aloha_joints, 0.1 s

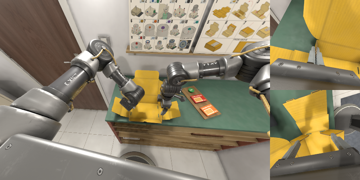R joints 100 13 -113 110 -67 -2 89, 485 -103 94, 7 0 -100, -99 -10 -7, 104. L joints 95 -1 -132 115 -75 -48 39, 538 117 52, 67 7 -74, 11 -99 0, 2. Torso joints 792. Base. Camera 140 15 626, 64 12 -76, 19 -98 0
[1.662, -0.010, -2.297, 2.002, -1.304, -0.839, 0.676, 0.02, 1.747, 0.228, -1.980, 1.917, -1.176, -0.038, 1.561, 0.95, 0.792, 0.000, 0.000, 0.000]

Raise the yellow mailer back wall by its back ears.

[1.662, -0.012, -2.295, 2.001, -1.301, -0.841, 0.671, 0.00, 1.719, 0.224, -1.987, 1.842, -1.168, 0.023, 1.494, 0.95, 0.792, 0.000, 0.000, 0.000]
